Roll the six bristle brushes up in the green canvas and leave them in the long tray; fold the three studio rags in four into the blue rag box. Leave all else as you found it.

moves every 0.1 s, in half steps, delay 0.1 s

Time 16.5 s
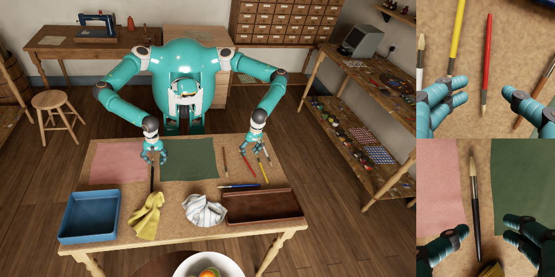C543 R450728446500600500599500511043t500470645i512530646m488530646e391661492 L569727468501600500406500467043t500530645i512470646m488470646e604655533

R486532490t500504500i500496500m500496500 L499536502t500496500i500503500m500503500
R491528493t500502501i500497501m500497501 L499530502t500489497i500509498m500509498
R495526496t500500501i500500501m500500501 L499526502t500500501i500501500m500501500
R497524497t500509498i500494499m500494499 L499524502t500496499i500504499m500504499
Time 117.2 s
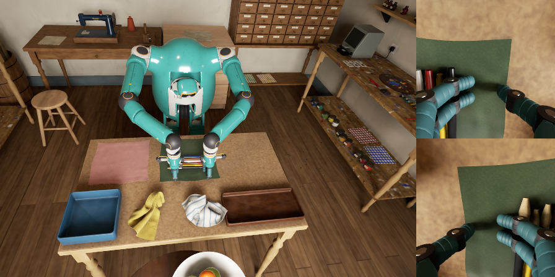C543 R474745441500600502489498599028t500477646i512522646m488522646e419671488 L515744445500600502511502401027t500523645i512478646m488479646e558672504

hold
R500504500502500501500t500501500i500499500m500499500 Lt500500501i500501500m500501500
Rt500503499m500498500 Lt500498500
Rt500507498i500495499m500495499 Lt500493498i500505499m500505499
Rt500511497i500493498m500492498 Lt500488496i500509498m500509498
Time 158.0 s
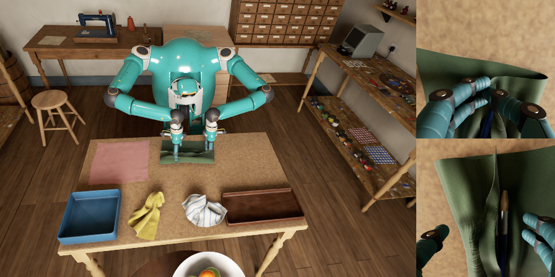C543 R475738473500600500504500600094t500444646i512555647m488555647e403668489 L518740484500600500511500401000t500503644i512498646m488497646e585668516

R500514494
R498514493500502500500
R498516491
R498516491
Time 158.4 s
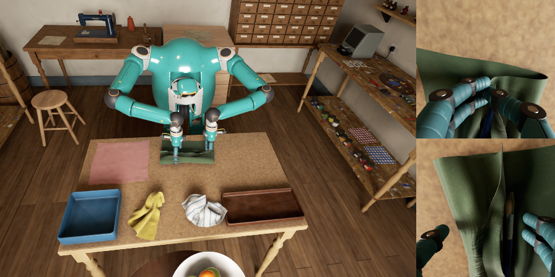C543 R475741472500600500504500600094t500444646i512555647m488555647e403669490 L518740484500600500511500401000t500503644i512498646m488497646e585668516

R500514494t500502500i500498500m500498500
R499508496t500505500
R501502498500498500500t500504500i500497500m500497500
Rt500501500i500499500m500499500
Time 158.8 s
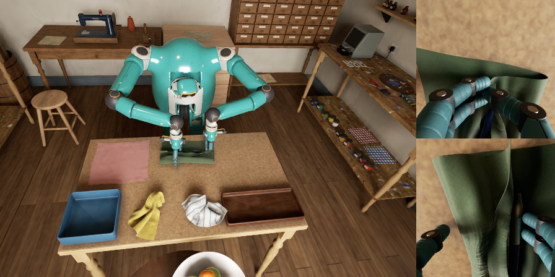C543 R475744470500600500504500600092t500446646i512554647m488554647e404670490 L518740484500600500511500401000t500503644i512498646m488497646e585668516

R501500498500496500500t500504500i500497500m500497500
R501500498t500502500i500495500m500495500
R502500499500498500500
R502500499500498500500t500501500i500495500m500495500
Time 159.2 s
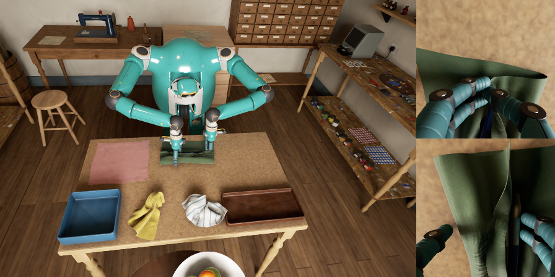C543 R475744470500600500502500600085t500450646i512552647m488552647e404670490 L518740484500600500511500401000t500503644i512498646m488497646e585668516

R501500498500496500500t500502500i500495500m500495500
Ri500495500m500495500
R501500498500498500500t500506500i500495500m500495500
R501500498500498500500t500503500i500495500m500495500
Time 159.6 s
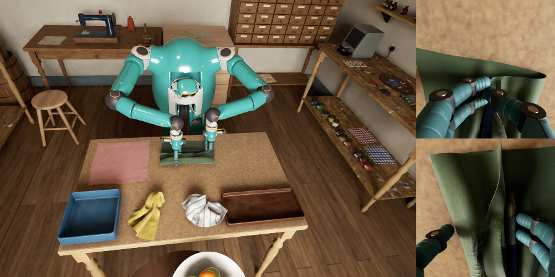C543 R475744470500600500500500600078t500451646i512546647m488546647e404670490 L518740484500600500511500401000t500503644i512498646m488497646e585668516

R502500499500496500500t500507500i500495500m500495500
Rt500507500i500495500m500495500
R501500498500498500500i500495500m500495500
R501500498500498500500i500495500m500495500
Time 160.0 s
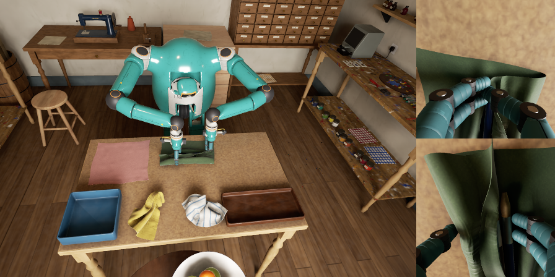C543 R475744469500600500498500600067t500457646i512541647m488542647e405670490 L518740484500600500511500401000t500503644i512498646m488497646e585668516

R501500498500498500500t500505500i500495500m500500499
R501500498500496500500i500501500m500501500
R501500498i500501500m500501500
R502500499500498500500t500505500
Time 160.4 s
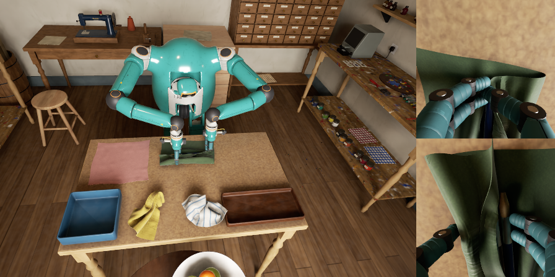C543 R475744469500600500496500600062t500461646i512538647m488541646e405670490 L518740484500600500511500401000t500503644i512498646m488497646e585668516

R502502499500498500500t500505500
Rt500506500
Rt500503499i500497500m500497500
Rt500506498i500494499m500494499
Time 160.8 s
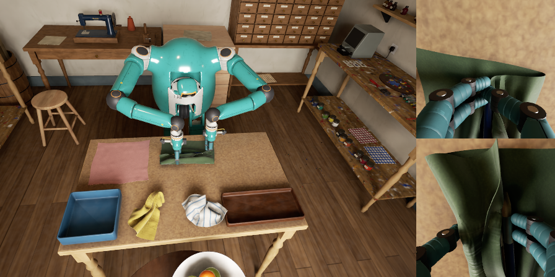C543 R476744469500600500494500600059t500465646i512540647m488542647e405670489 L518740484500600500511500401000t500503644i512498646m488497646e585668516

Ri500493499m500493499
Rt500505499m500494500
Rt500504500i500495500m500495500
Rt500504500i500496500m500496500
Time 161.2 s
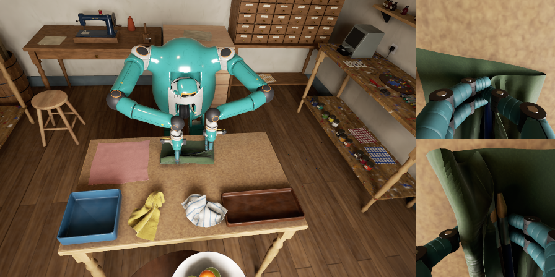C543 R476744469500600500494500600050t500470645i512535646m488537646e405670489 L518740484500600500511500401000t500503644i512498646m488497646e585668516

Rt500504500i500496500m500495500
Rt500504500i500496500m500495500
Rt500504500i500496500m500495500
Rt500504500i500496500m500495500
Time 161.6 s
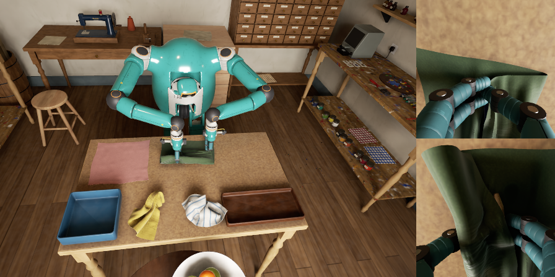C543 R476744469500600500494500600042t500473645i512531646m488534646e405670489 L518740484500600500511500401000t500503644i512498646m488497645e585668516

Rt500504500i500497500
Rt500502500
Rt500502500i500498500m500497500
L499500502
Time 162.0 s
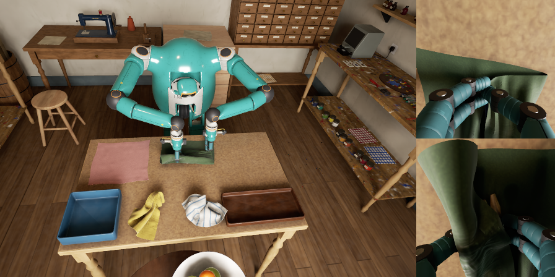C543 R476744469500600500494500600037t500476645i512528646m488531646e405670489 L518740484500600500511500401000t500503644i512498646m488497645e585668516

R500500500t500501500i500499500 L498502506
Rt500492500i500503500m500499500 L498504508
Rt500490500 L497504510
Rt500490500 L497504510
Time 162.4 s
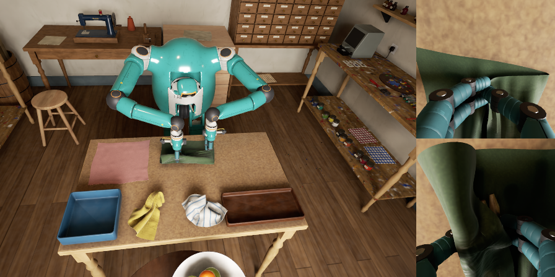C543 R476744469500600500494500600037t500475645i512527646m488531647e405670489 L517741485500600500511500401000t500503644i512498646m488497645e585669516

Rt500497500 L497504510
L498504508
L498506506
L498506506
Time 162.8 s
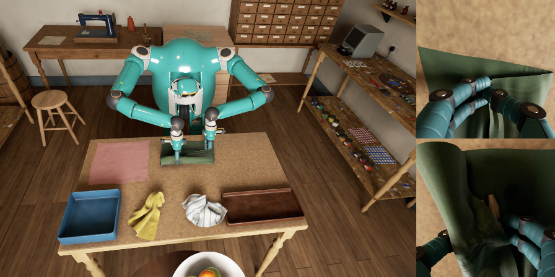C543 R476744469500600500494500600046t500467645i512530646m488531647e405670489 L517742487500600500511500401000t500503644i512498646m488497645e585670516

Rt500501500 L496506505
L496506505
L499506504
L499504502
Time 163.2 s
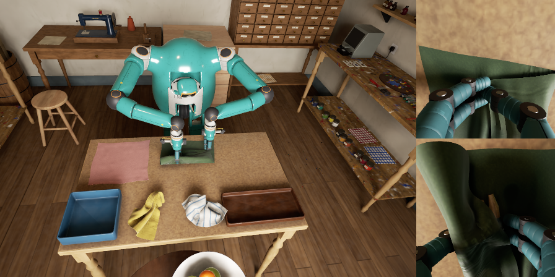C543 R476744469500600500494500600045t500468645i512530646m488531647e405670489 L516743489500600500511500401000t500503644i512498646m488497645e585670516

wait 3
Lt500495497i500505497m500505498
Lt500500499i500499499m500500499
L500498500t500507501i500494500m500494500
Lt500509502i500492501m500492501
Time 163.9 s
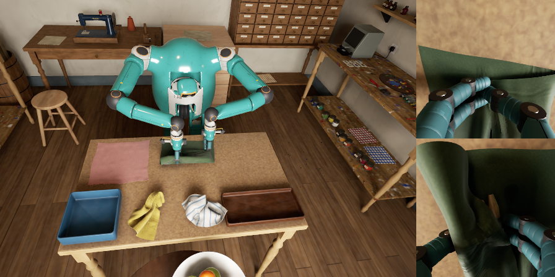C543 R476744469500600500494500600045t500468645i512530646m488531647e405670489 L516743489500600500511500401000t500503643i512497646m488497646e585671516

Lt500510502i500491501
Lt500505501i500495501
Lt500505501i500495501m500495501
Li500497500
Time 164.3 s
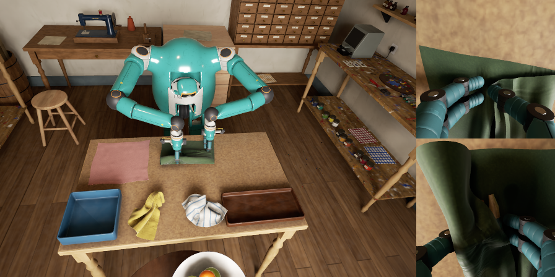C543 R476744469500600500494500600045t500468645i512530646m488531647e405670489 L516743489500600500511500401006t500512645i512489646m488490646e585670516

Lt500504500m500497500
Lt500503500
L500500500t500506500i500496500m500496500
L500498500
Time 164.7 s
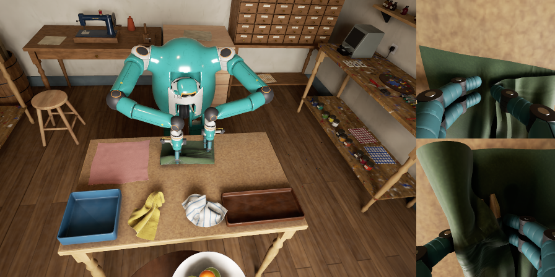C543 R476744469500600500494500600045t500468645i512530646m488531647e405670489 L516743489500600500511500401012t500516645i512486646m488486647e585670516

Lt500505500i500497500m500497500
hold
L499498498t500505500i500497500m500497500
L496492493
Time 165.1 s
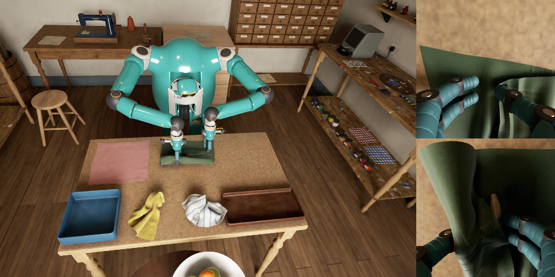C543 R476744469500600500494500600045t500468645i512530646m488531647e405670489 L516743489500600500511500401020t500520645i512483646m488483647e585670516

L493488490t500507500i500495500m500495500
L491486487t500503500m500496500
L491488487t500503500i500494500m500494500
L493488490t500501500
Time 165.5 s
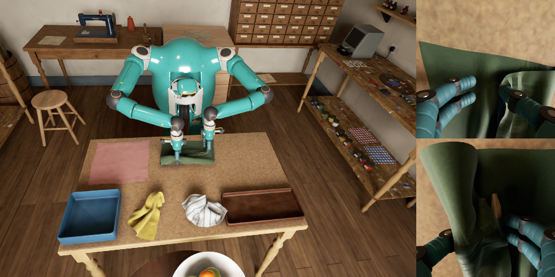C543 R476744469500600500494500600045t500468645i512530646m488531647e405670489 L515741487500600500511500401030t500526645i512479646m488479647e584669515

L493488490t500503500i500494500m500494500
Rm500500501 L493486488
L493486488t500505500i500494500m500494500
L493488488i500496500
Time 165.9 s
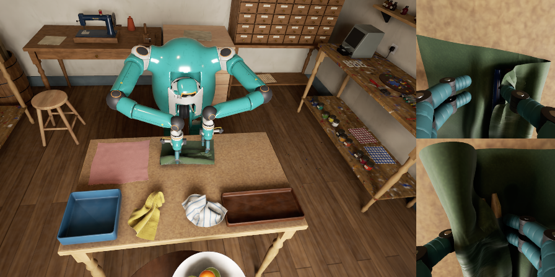C543 R476744469500600500494500600045t500468645i512530646m488531647e405670489 L513738484500600500511500401038t500528645i512473647m488473647e582668514

Rm500499500 L493490490t500505500i500495500m500495500
L495494490i500496500m500496500
Rm500498499 L495498488t500505500i500495500m500495500
L495500488i500496500
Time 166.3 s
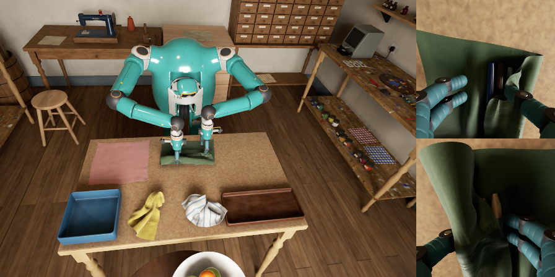C543 R476744469500600500494500600046t500468645i512530646m488531647e405670489 L512736482500600500511500401048t500533645i512468647m488468647e580667512

L495500488t500506500i500494500m500494500
L495500488
L495500488t500506500i500494500m500494500
L495500488
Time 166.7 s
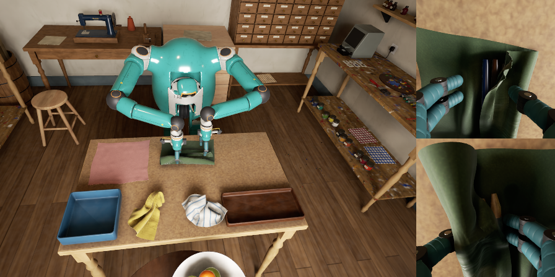C543 R476744469500600500494500600045t500468645i512530646m488530647e405670489 L511736479500600500511500401059t500539645i512462647m488462647e578667511

Rt500501501 L495500488t500505500i500495500m500495500
L495500488i500496500
L495498488t500505500i500495500m500495500
L495498490i500496500m500496500
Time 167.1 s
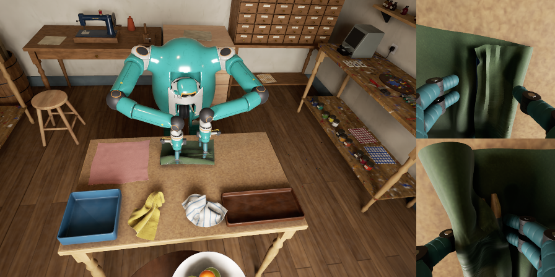C543 R476744469500600500494500600045t500468646i512530646m488530647e405670489 L510736477500600500511500401070t500544645i512457647m488457647e576667510

L495500490t500506500i500494500m500494500
L495500490
L496500491t500506500i500494500m500494500
Rt500500499 Li500496500
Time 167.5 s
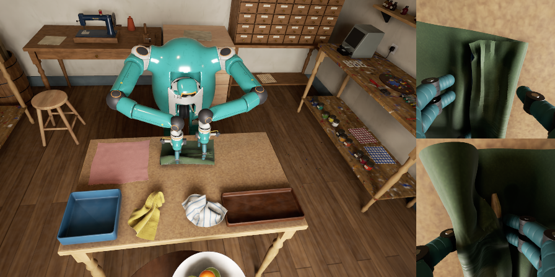C543 R476744469500600500494500600045t500469646i512530646m488530647e405670489 L508735475500600500511500401081t500549645i512452647m488452647e574667509

hold
L500500500t500501500
hold
hold
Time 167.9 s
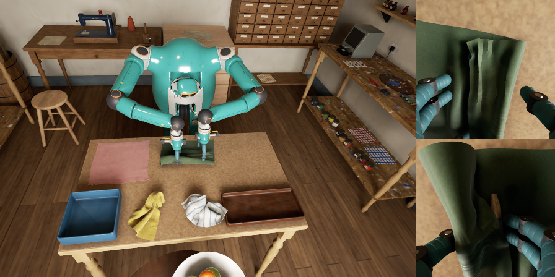C543 R476744469500600500494500600045t500468645i512530646m488530647e405670489 L508735474500600500511500401088t500553645i512448647m488448647e574667509

L500502494t500499500i500501500m500501500
L502504486t500495500i500502500m500502500
L502506480t500499500i500501500m500501500
L500508477t500496500i500502500m500502500
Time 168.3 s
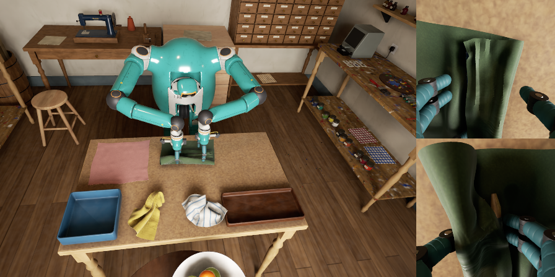C543 R476744469500600500494500600045t500468645i512530646m488530647e405670489 L508736473500600500511500401086t500552645i512449647m488449647e574667509

L500510477t500501500i500501500m500500499
L502510478i500501500
L501510482t500502500i500499500
L501508488
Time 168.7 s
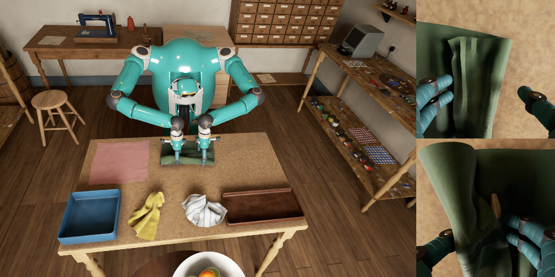C543 R476744469500600500494500600045t500468645i512530646m488530647e405670489 L509738468500600500511500401084t500550645i512450647m488450646e571668508

L500508494m500500501
L500508500
L499510502
L501508502
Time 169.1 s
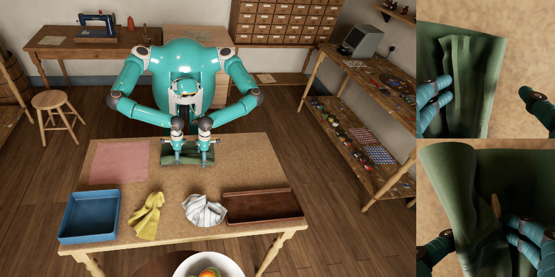C543 R476744469500600500494500600045t500468645i512530646m488530647e405670489 L508739466500600500511500401085t500551645i512449647m488449647e570669508

L501506504
Rm500499500 L500504506
Rt500501501m500500499 L498504508
Rm500500499 L500504508
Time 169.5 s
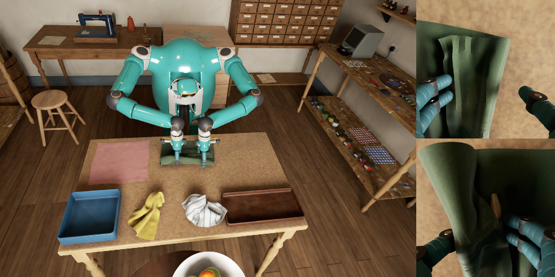C543 R476744469500600500494500600045t500468645i512530646m488530647e405670489 L508741467500600500511500401085t500551645i512449647m488449647e570670508

Rm500499500 L500504508
Rm500499500 L500504508
L498504508
Rt500500499m500499500 L498506506
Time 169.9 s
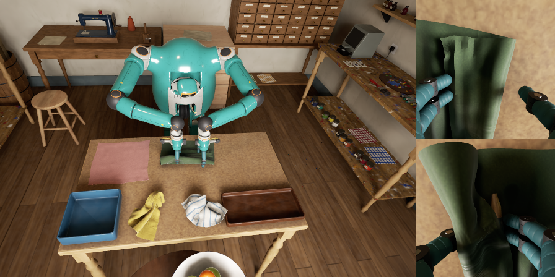C543 R476744469500600500494500600045t500469646i512530646m488531646e405670489 L508742469500600500511500401085t500551645i512449647m488449647e571671508

L498506506
L498506506
Rm500499501 L499506504
hold
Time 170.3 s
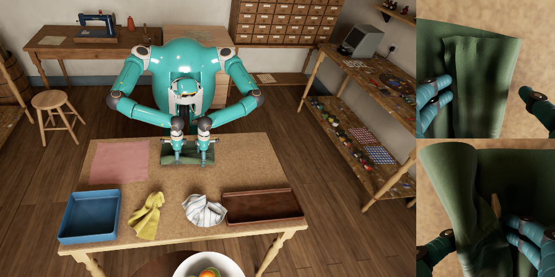C543 R476744469500600500494500600045t500468645i512530646m488531646e405670489 L508743470500600500511500401085t500551645i512449647m488449647e571671509

L500502500
Rm500499500
hold
hold
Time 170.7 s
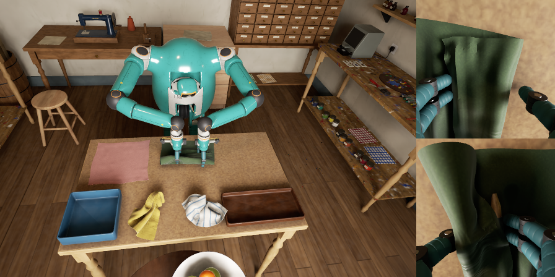C543 R476744469500600500494500600045t500468645i512530646m488531647e405670489 L508743470500600500511500401085t500551645i512449647m488449647e571672509

Lt500499500i500501500
L499500502t500498500m500501500
Rm500499499 Lt500494500i500504500m500503500
Lt500499500i500501500m500501500
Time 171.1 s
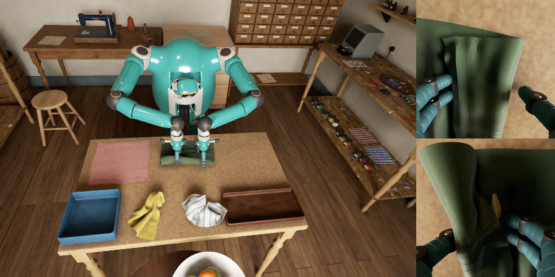C543 R476744469500600500494500600045t500468645i512530646m488531647e405670489 L508743471500600500511500401084t500550645i512450647m488450647e571672509

Lt500496500i500504500m500503500
Lt500502500i500501500m500500499
L499500502t500498500i500504500m500503500
Lt500499500i500502500
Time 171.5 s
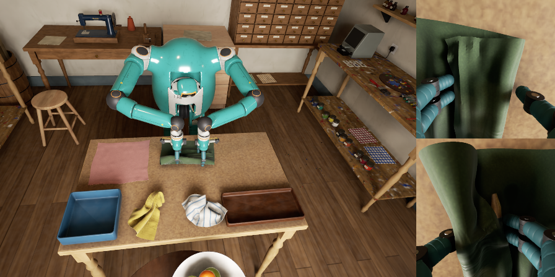C543 R476744469500600500494500600045t500468645i512530646m488530646e405670489 L508743471500600500511500401079t500548645i512452647m488452647e572672509

Lt500498500i500503500m500503500
Rm500499500 Lt500502500i500501500m500500499
Lt500498500i500503500m500503500
Li500502500m500502500
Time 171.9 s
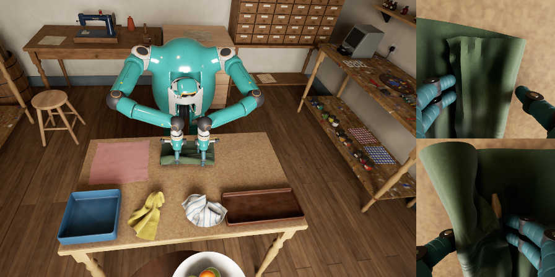C543 R476744469500600500494500600045t500468645i512530646m488530646e405670489 L508743471500600500511500401076t500547645i512454647m488454646e572672509

Li500503500m500503500
Rt500500501 L499500502t500494500i500505500m500505500
Lt500499500i500501500m500501500
Lt500498500i500502500m500502500
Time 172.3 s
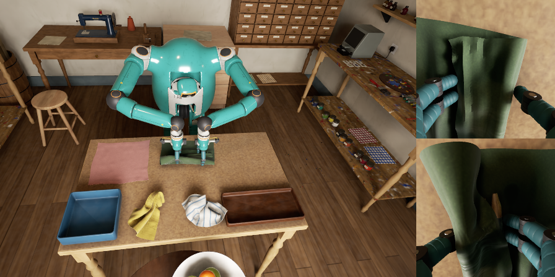C543 R476744469500600500494500600045t500468646i512530646m488530646e405670489 L508743471500600500511500401069t500543645i512457647m488458646e572672509

Lt500495500i500505500m500505500
L501500502t500491500i500507500m500508500
Rt500501499 Lt500490499i500508499
Lt500491498i500508499m500508499
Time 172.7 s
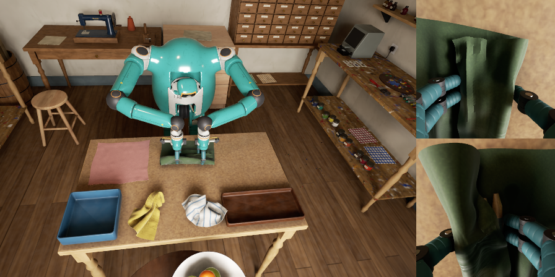C543 R476744469500600500494500600046t500468646i512530646m488530646e405670489 L508743471500600500511500401059t500538646i512462647m488462646e572672509

L499502502t500492499i500507499m500508499
Rm500500501 Lt500494500i500507500m500507500
L499500502t500496500i500504500m500505500
Lt500498500
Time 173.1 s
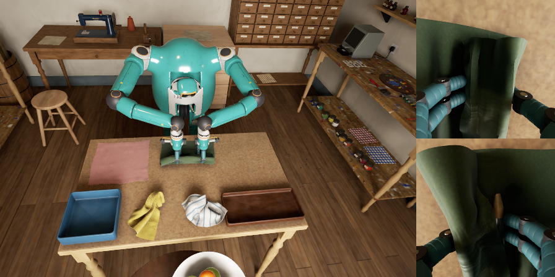C543 R476744469500600500494500600045t500468645i512530646m488531647e405670489 L508743472500600500511500401046t500531645i512469646m488468646e572672509

Rm500499500 L500502500i500501500m500502500
L499502502t500501501i500499501m500500501
Rm500499499 Li500500501m500501501
Lt500498500i500501500m500502500
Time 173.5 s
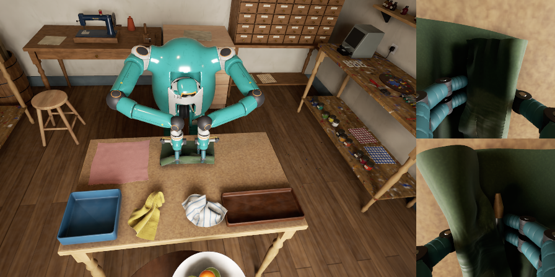C543 R476744469500600500494500600045t500468645i512530646m488531647e405670489 L508743472500600500511500401046t500531645i512469646m488468647e572672509

Lt500493499i500505499m500505499
hold
L499502502t500492498i500506499m500506499
Lt500493498m500506499
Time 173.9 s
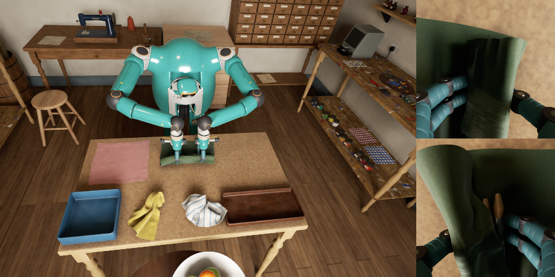C543 R476744469500600500494500600045t500468645i512530646m488531646e405670489 L508743472500600500511500401038t500527645i512472646m488471646e572672509

Lt500494499i500505500m500506500
Lt500496500
Lt500499500i500502500m500503500
Lm500502500
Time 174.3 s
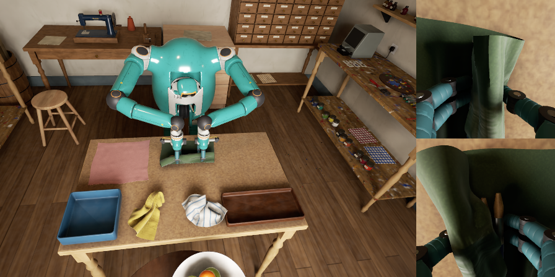C543 R476744469500600500494500600045t500468645i512530646m488530646e405670489 L508743473500600500511500401030t500523644i512476646m488475646e572672509

Lt500500501
Lt500500501i500500501m500501500
Lt500501501i500499501
hold
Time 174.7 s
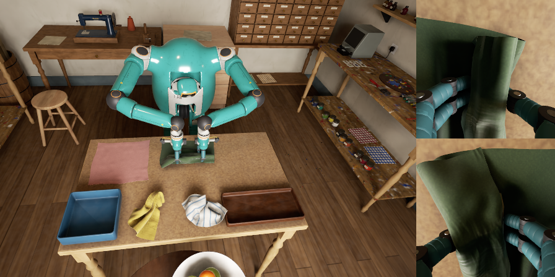C543 R476744469500600500494500600045t500468645i512530646m488530646e405670489 L508743472500600500511500401031t500524645i512476646m488475646e572672509

hold
hold
hold
hold
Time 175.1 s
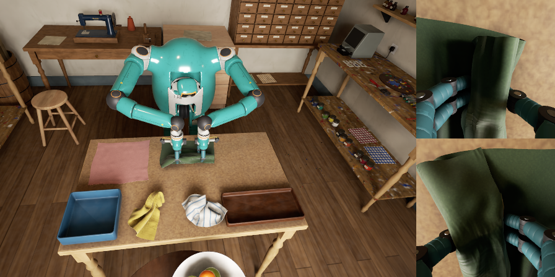C543 R476744469500600500494500600045t500468645i512530646m488530646e405670489 L508744472500600500511500401033t500525645i512475646m488475646e572672509

hold
hold
Rt500499500i500501500m500501500
R500498500500498500500t500497500i500503500m500503500
R499498502500496500500t500496500i500505500m500505500
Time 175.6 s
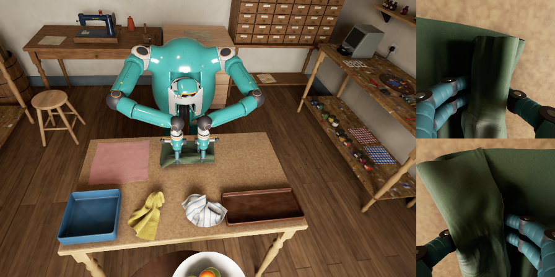C543 R476744469500600500494500600045t500468645i512531646m488530646e405670489 L508743472500600500511500401033t500525645i512475646m488475646e572672509

R499496502500494500500t500495500i500505500m500505500
R499496502500494500500m500504500
R499496502500494500500t500495500i500505500m500505500
R499496502
